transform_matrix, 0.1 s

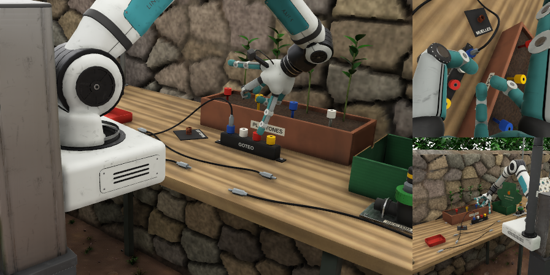R 634 112 163, -4 75 -66, 99 -4 -12, 26, tips 0 -21 133, 105 -34 136, 12 17 132, -12 17 133, -112 -37 129. Base. Camera -327 -732 476, 65 69 -33, 74 -67 4
matrix: 0.116 0.992 -0.044 0.634 0.658 -0.043 0.752 0.112 0.744 -0.116 -0.658 0.163; gripper: 0.026; thumb: 0.000 -0.021 0.133; index: 0.105 -0.034 0.136; middle: 0.012 0.017 0.132; ring: -0.012 0.017 0.133; little: -0.112 -0.037 0.129
base: 0.000 0.000 0.000

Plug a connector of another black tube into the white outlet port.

matrix: 0.169 0.985 -0.046 0.631 0.684 -0.083 0.724 0.110 0.709 -0.153 -0.688 0.163; index: 0.109 -0.036 0.132; middle: 0.013 0.018 0.133; ring: -0.012 0.018 0.133; little: -0.113 -0.037 0.129
